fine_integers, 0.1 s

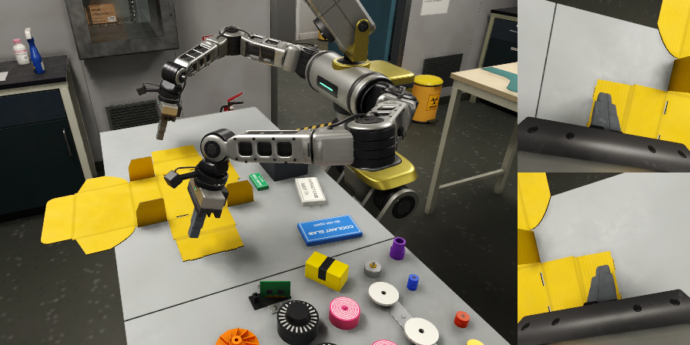R 564 -263 65, 34 0 -94, 0 -100 0, 0. L 565 262 64, 35 0 -94, 0 -100 0, 0. Base. Camera 659 970 623, -28 -81 -51, -94 34 -2
56414,-26350,6498,-30889,8,-5480,0,56521,26218,6447,-30915,-38,-5561,0,0,0,0

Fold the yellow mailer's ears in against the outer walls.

53815,-29845,5699,-30915,6,-5421,0,53828,29619,5750,-30914,-31,-5491,0,-16,-1,-3
